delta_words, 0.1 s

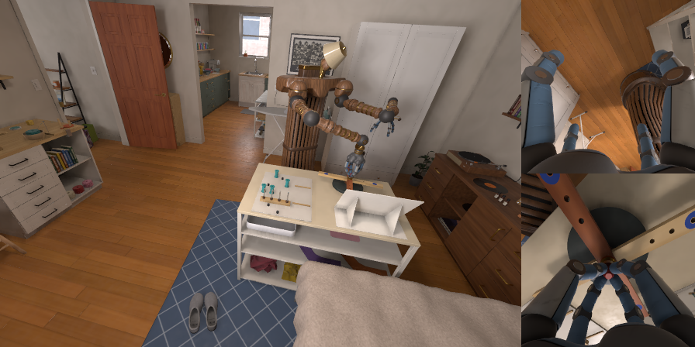R 764 861 1448, 0 100 0, -7 0 -100, 13, tips 0 -16 178, 17 0 178, 0 17 178, -16 0 178. L 1246 711 2051, 0 100 0, 6 0 -100, 195, tips 0 110 179, 110 0 179, 0 -110 179, -110 0 179. Base. Camera 1790, 3 53 85, 100 -6 0

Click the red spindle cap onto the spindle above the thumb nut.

R down 3 away 1 close 13t500518488i471499480m502472482r526501482 L right 0 B500500500
